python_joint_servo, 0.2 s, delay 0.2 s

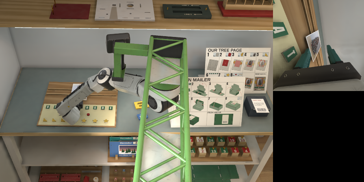R joints -45 73 -128 59 -157 90 42, 713 498 849, 96 10 -26, 26 3 97, 56. Torso joints 496. Base. Camera -616 48 2225, 72 5 -69, 10 -99 3
arm.servo_j([-0.793, 1.276, -2.228, 1.033, -2.732, 1.563, 0.732])
arm.gripper.move(0.056)
torso.move(0.496)
base.move(0.000, 0.000, 0.000)

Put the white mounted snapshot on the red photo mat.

arm.servo_j([-0.776, 1.273, -2.227, 0.970, -2.742, 1.493, 0.705])
